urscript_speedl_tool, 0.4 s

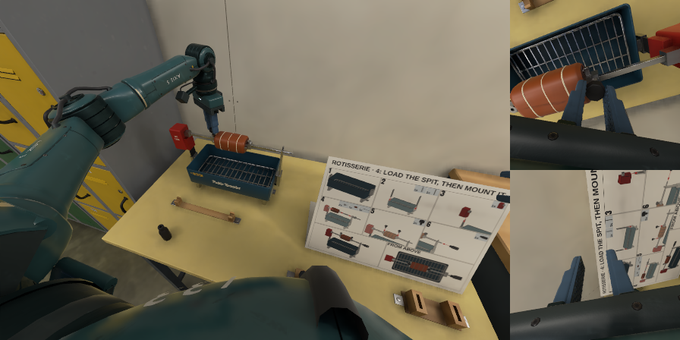R 428 233 200, 9 65 76, -7 76 -64, 30. L -145 334 555, -1 100 0, -65 0 76, 23. Base. Head 18 44. Camera 594, 0 69 72, 100 0 0

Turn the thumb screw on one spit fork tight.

speedl(in_tool([0.000, 0.000, 0.000, 0.00, 0.00, 0.00]), a=5) # right
rq_move(186) # right
speedl(in_tool([0.000, 0.000, 0.000, 0.00, 0.00, 1.89]), a=5) # left
rq_move(255) # left
set_base([0.000, 0.000, 0.000])
set_head([0.00, 0.00])
